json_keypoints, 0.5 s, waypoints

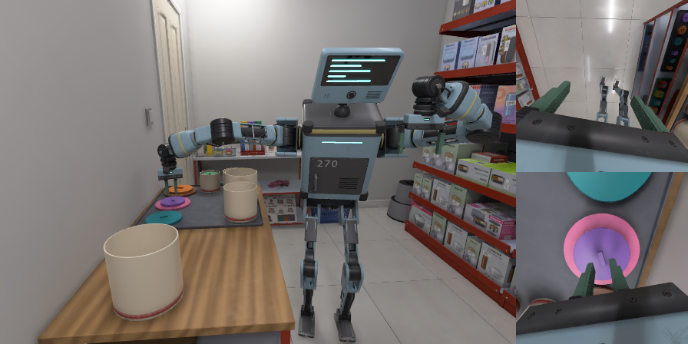R 197 -794 70, -2 -1 -100, 48 -88 0, 27. L 414 219 333, 0 0 -100, 0 -100 0, 110. Base. Camera 1422 -191 516, -96 -14 -26, -14 99 -1
{"right": {"points": [199.1, -793.5, 189.8, 186.0, -773.8, 69.9, 208.6, -814.8, 69.8]}, "left": {"points": [414.3, 219.3, 452.8, 414.5, 154.1, 332.9, 414.1, 284.1, 332.8]}, "base": [0.0, 0.0, 0.000]}

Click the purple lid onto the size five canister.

{"right": {"points": [199.4, -793.4, 161.9, 185.8, -774.0, 41.9, 209.5, -814.3, 41.8]}, "left": {"points": [415.0, 219.2, 452.7, 415.1, 154.0, 332.8, 414.8, 284.0, 332.7]}, "base": [0.1, 0.0, 0.000]}
